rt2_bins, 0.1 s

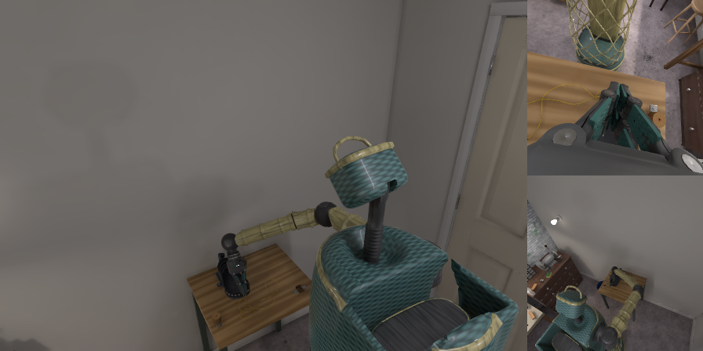R 644 184 135, -59 1 -81, 1 100 0, 1. Camera -470 522 1313, 82 -35 -45, -42 -91 -5

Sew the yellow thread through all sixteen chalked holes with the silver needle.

0 120 128 130 128 120 129 255
